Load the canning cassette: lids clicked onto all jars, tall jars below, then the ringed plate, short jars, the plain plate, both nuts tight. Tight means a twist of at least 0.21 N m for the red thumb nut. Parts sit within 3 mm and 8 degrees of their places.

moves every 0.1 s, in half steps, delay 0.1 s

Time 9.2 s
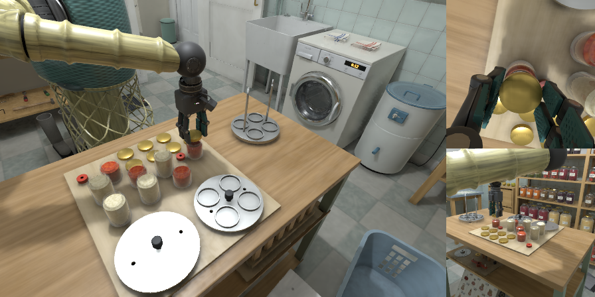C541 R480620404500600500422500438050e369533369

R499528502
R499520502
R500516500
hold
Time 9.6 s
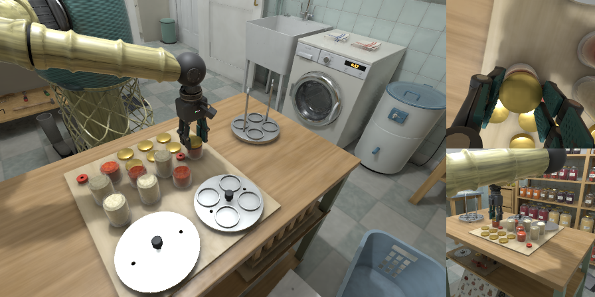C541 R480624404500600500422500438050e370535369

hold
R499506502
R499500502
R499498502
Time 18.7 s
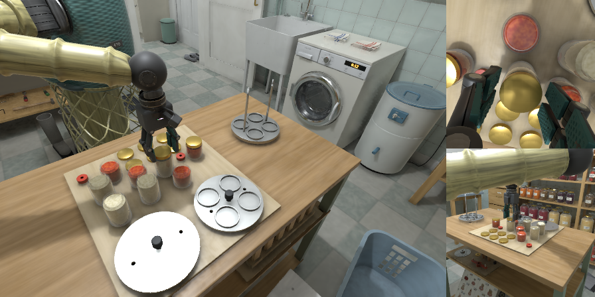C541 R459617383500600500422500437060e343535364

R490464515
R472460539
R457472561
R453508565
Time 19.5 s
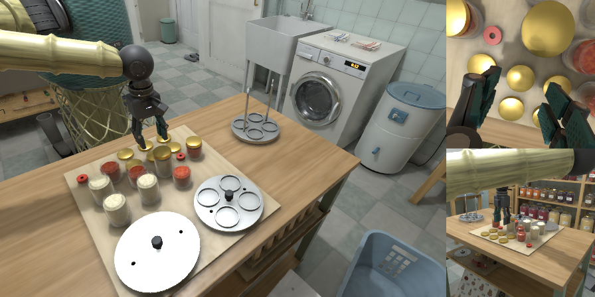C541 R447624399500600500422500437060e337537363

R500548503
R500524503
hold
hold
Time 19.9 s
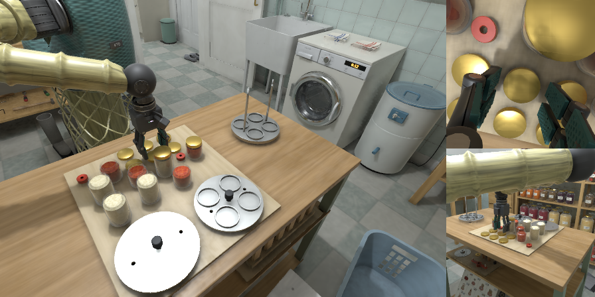C541 R447631400500600500422500437060e338539362

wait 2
R500512500
R498524499
R500528500
R502522501
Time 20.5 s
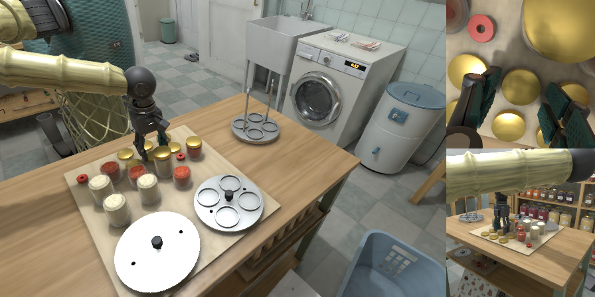C541 R447634399500600500422500437060e339541362

R500512503
hold
hold
hold
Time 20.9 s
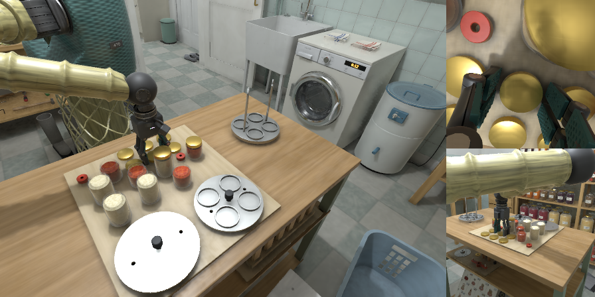C541 R447637400500600500422500437060e339541362

R500500500500500500483
hold
hold
hold
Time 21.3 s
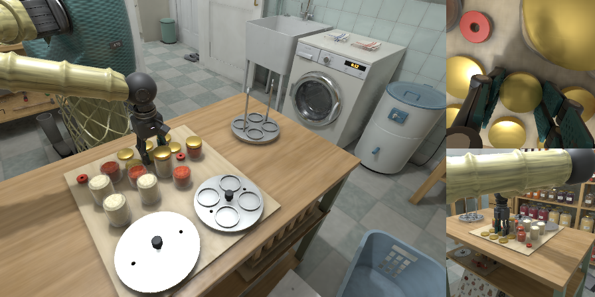C541 R447637399500600500422500437050e339541362

R499496502
R499478502500500500492
R502456501
R500432500e487482503
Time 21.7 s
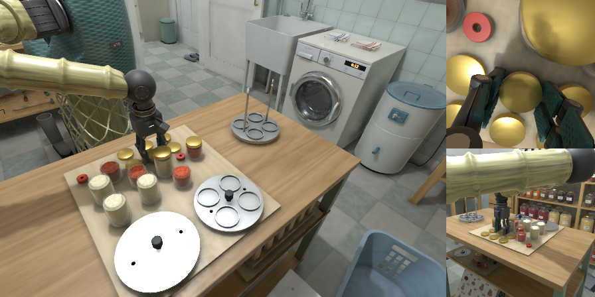C541 R447632399500600500422500437050e338539362

R501414496
R497408482502504501500
R494412466502508501500
R489432444499510502500
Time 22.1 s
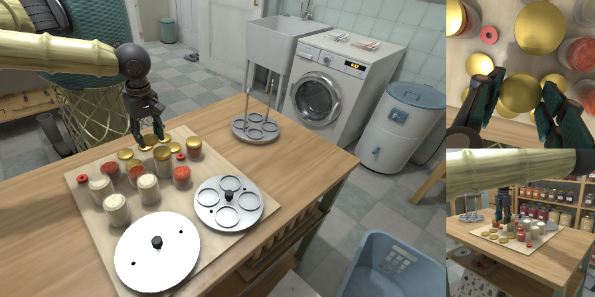C541 R446613395500600501420501440050e332533363

R485456425499514502500
R482480412500516500500
R482500412500516500500
R490512434499512502500e481518497
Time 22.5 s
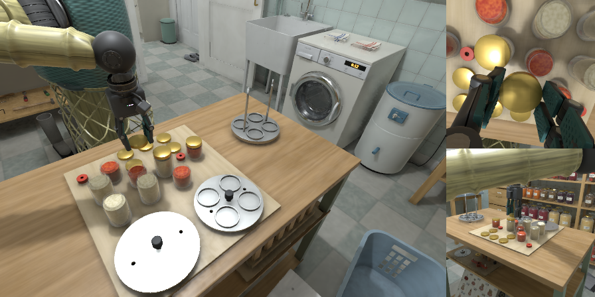C541 R443608378500600501414501449050e324533363

R494518461497508500500e491516498
R499514483
R500504497
R500500503500500500500
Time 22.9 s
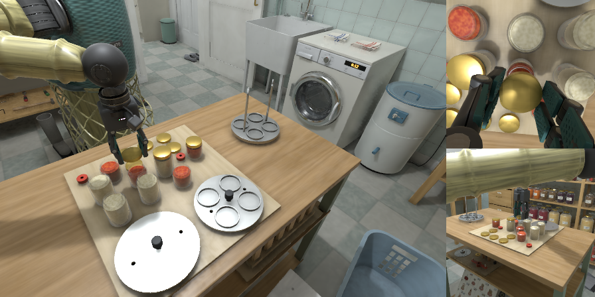C541 R442610372500600500412500452050e323536363

hold
R502502501
R500520503
R500538503
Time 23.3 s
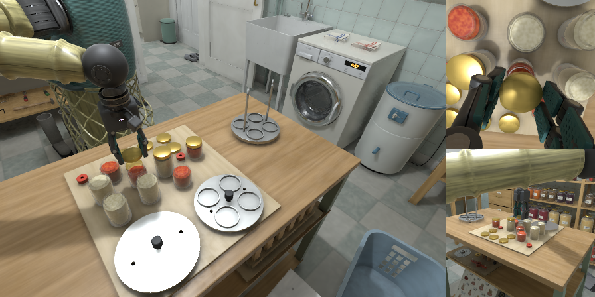C541 R442612372500600500412500452050e323536363

R500550503
R502550501
R500540503
R499526502
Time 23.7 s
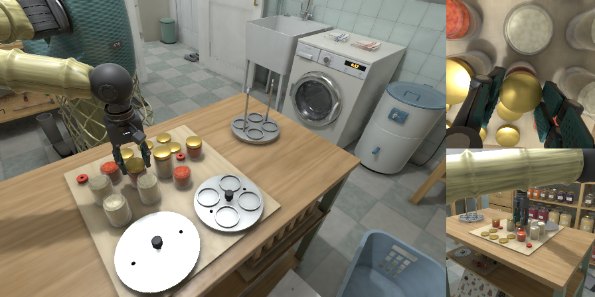C541 R442622372500600500412500452050e325539362

R499520502
R500516500
hold
hold
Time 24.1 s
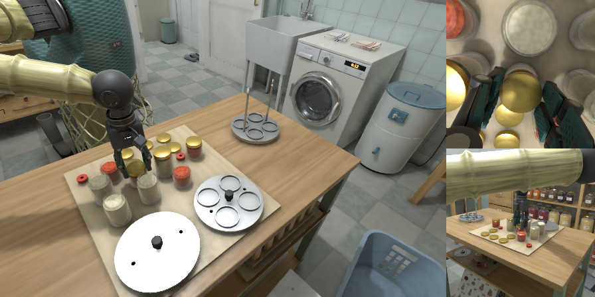C541 R442624372500600500412500452050e325539362

R499506502
R499498502
hold
hold
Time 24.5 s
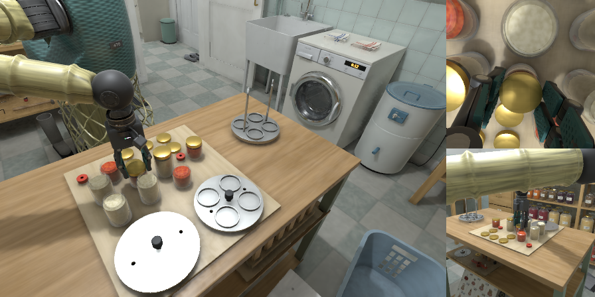C541 R442624372500600500412500452050e325539362

hold
R502498501500500500510
hold
hold
hold
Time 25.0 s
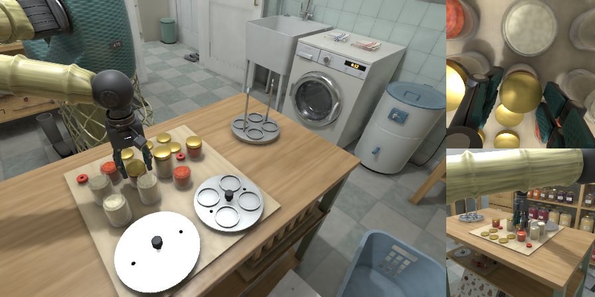C541 R442624372500600500412500452060e325539362

R500494503
R500476503
R500454503
R504428511
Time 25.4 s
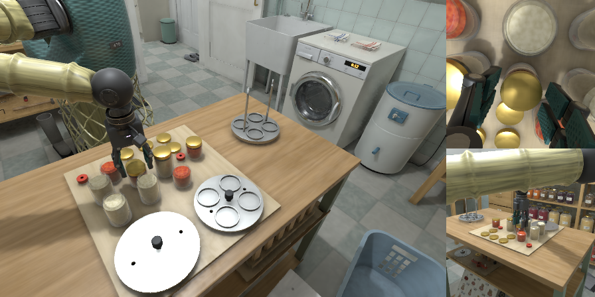C541 R442621372500600500412500452060e324538363

R511412525e502474504
R522416545
R533430564
R539450577
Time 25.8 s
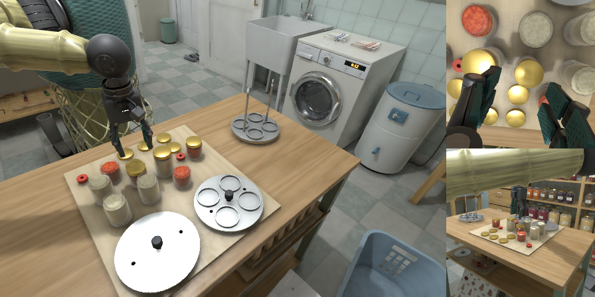C541 R445603379501600500412501452060e328531364

R544466587
R545482593
R545496590e570484509
R541524582e567498507
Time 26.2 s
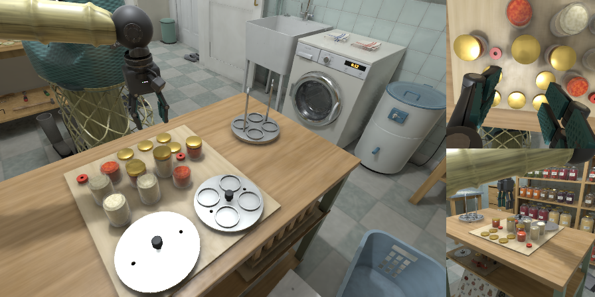C541 R455597398500600500412500452060e342525366

R533554570e563510506
R522580545e547524500
R510594522e534536497
R502600507e521542494
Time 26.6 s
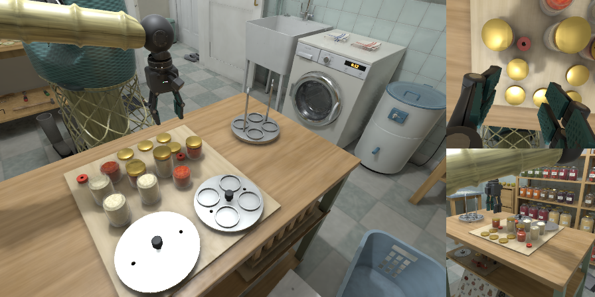C541 R461610411500600500412499452060e353529366

R500598500
R498580499
R499554502
R499526502500500500500
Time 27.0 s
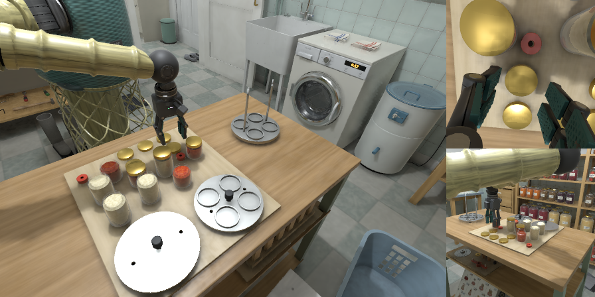C541 R461629411500600500412500452060e356536365

hold
R500500500
hold
R500502500
R500512500
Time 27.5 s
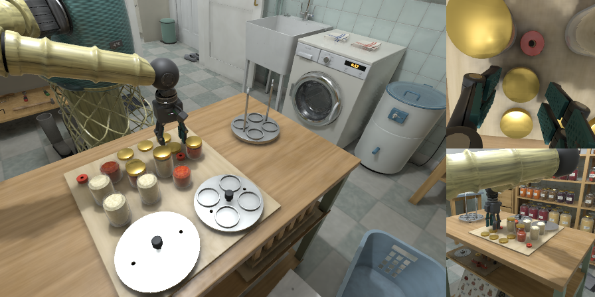C541 R461631411500600500412500452060e356537365

R500524500
R500526500
R502522501
R502512501
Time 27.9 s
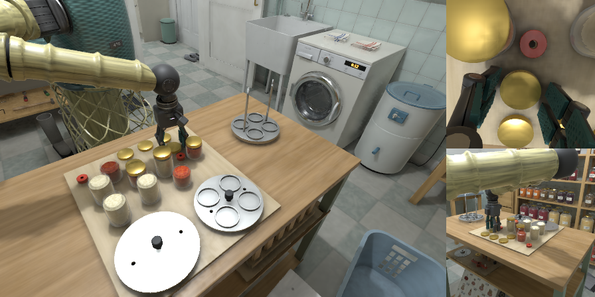C541 R461636411500600500412500452060e357539365

hold
hold
R499500502500500500483
hold
hold
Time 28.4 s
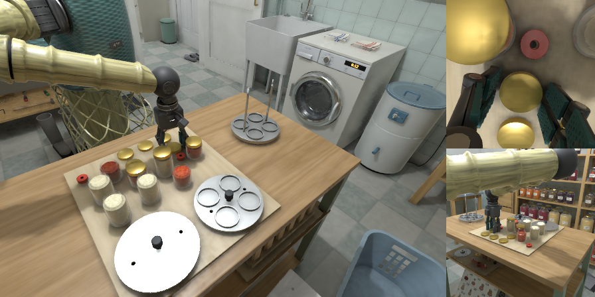C541 R461637411500600500412500452051e358539365

hold
R500496500
R500478500500500500492
R502454501
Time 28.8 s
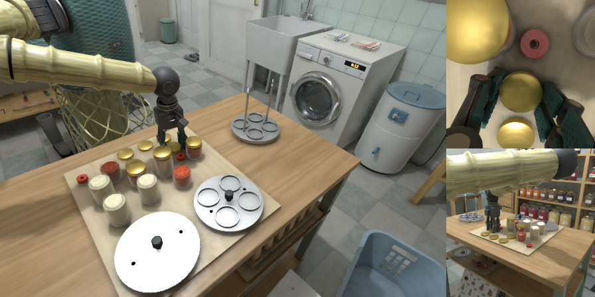C541 R461636411500600500412500452051e357538365

R502428501e482474500
R501410498e480468502
R503404487500502500500e481464505
R510410469e485466506
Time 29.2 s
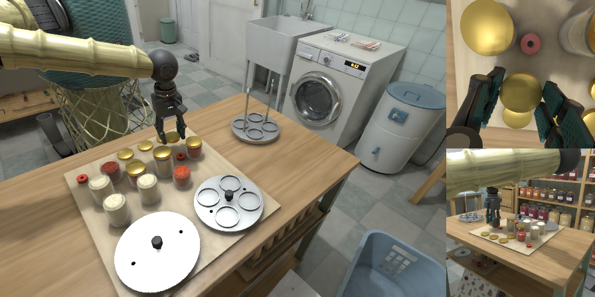C541 R461620410500600500412500452051e353531366

R519432446500504500500e489478504
R527458424500506500500e496490502
R531486411500506500500e503504500
R532506406499506502500e507512498
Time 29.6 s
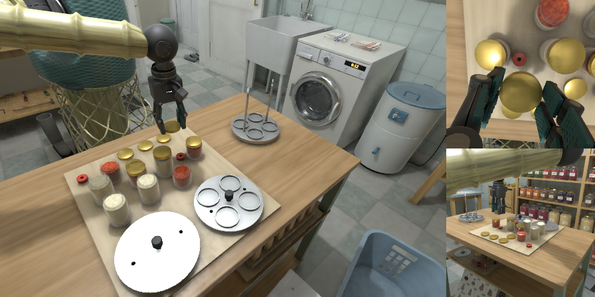C541 R466607397500600501411501455051e351529366

R532514406497506500500
R532514412498506499500
R524512431498504499500
R516508453
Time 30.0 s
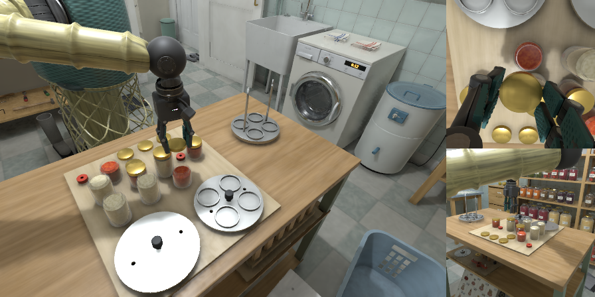C541 R472610377499600501409500459051e355532366

R509504476498502499500
R504500495498502499500
hold
hold
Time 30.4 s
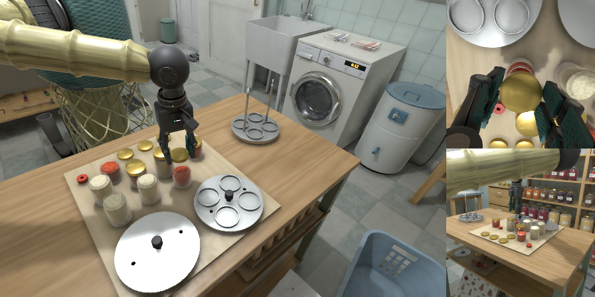C541 R474610373500600500408500460051e355532366

R500520500
R502542501
R502554501
R502552501
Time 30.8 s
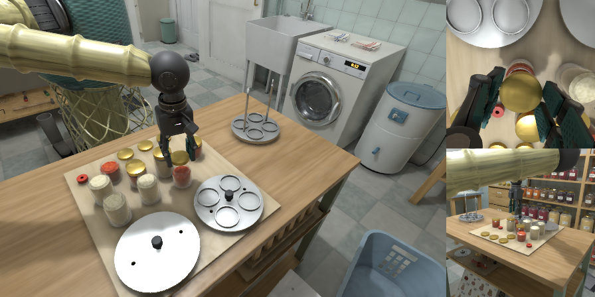C541 R474616373500600500408500460051e356535366

R500540503
R500528503
R500518500
R500514500
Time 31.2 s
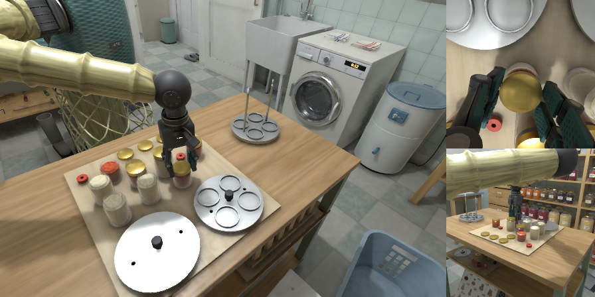C541 R474624373500600500408500460051e357537365

R500514500
R500512500
R500506500
R500500500
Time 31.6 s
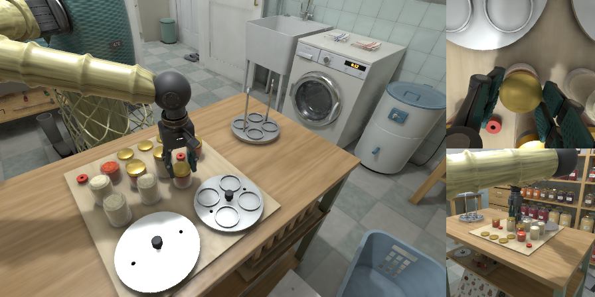C541 R474624373500600500408500460051e357537365

R500498500
hold
hold
R500498500499500502510
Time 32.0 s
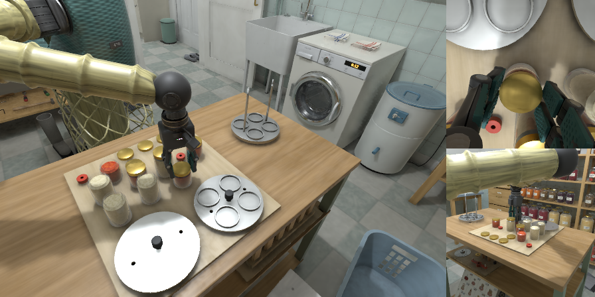C541 R474624373500600500408500460051e357537365

R500498500499500502509
hold
hold
R500488503
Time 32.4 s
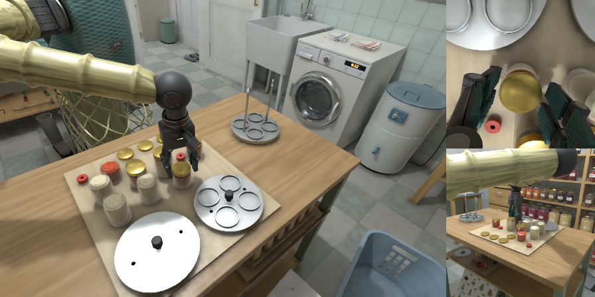C541 R474624373500600500408500460060e358537365

R500466503
R497440510500502500500
R489422522500508500500
R480430543500516500500e473472501
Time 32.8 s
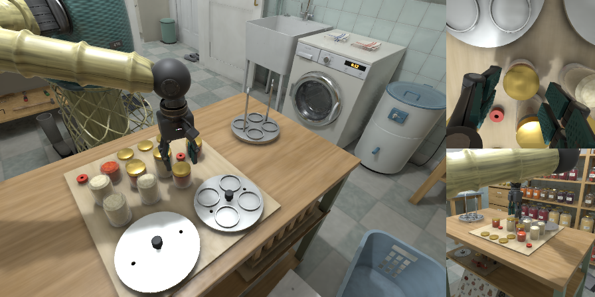C541 R473613375500600500407500462060e355532366

R468460570500526500500e474482499
R461496584502532501500
R459520589502534501500
R459534589502536501500
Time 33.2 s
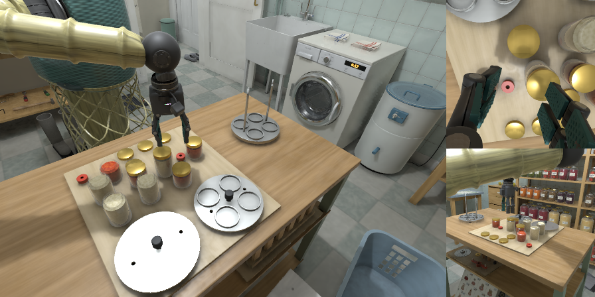C541 R465609391500600500401500484060e350529366

R458538590502536501500
R458540590502534501500
R459540589500534500500e501508498
R461546584502532501500e507514498
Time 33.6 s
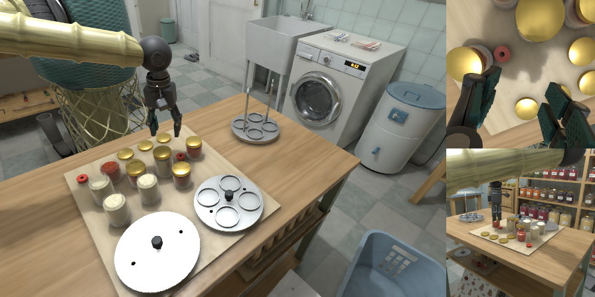C541 R456618411500600499401500510060e349529366

R464554577502530501500e513514497
R473554561502524501500e517516499
R485548537502514501500
R493534518
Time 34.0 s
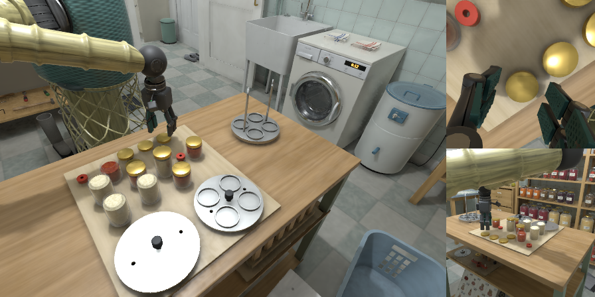C541 R450629424499600500404500527060e353532366

hold
R499502502501500498500
R500498500
hold
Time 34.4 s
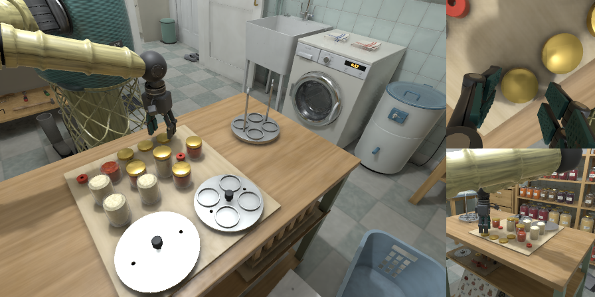C541 R450631424500600500404500528060e353533365

hold
R502512501
R502524501
R502526501
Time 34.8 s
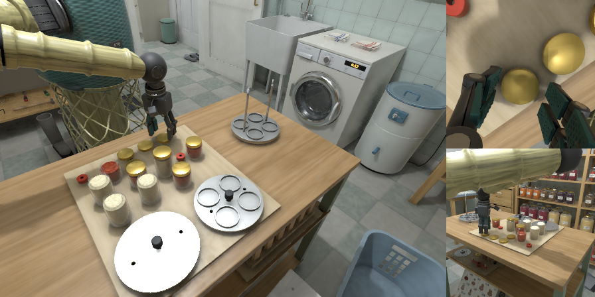C541 R450634424500600500404500528060e354534365

R502522501
R500512500
hold
hold
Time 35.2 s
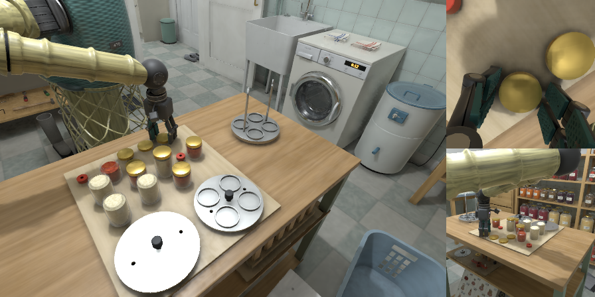C541 R450637424500600500404500528060e355536365

hold
R502500501500500500483
hold
hold
hold
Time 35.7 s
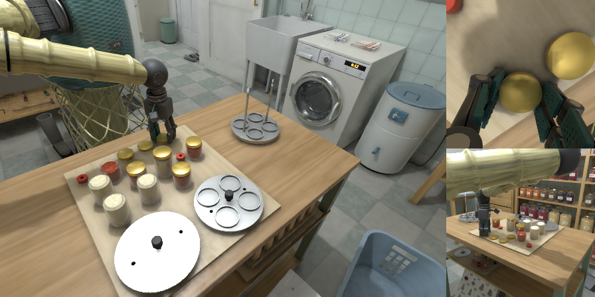C541 R450637424500600500404500528051e355536365

R499496502
R500476500500500500492
R500450497
R500424484
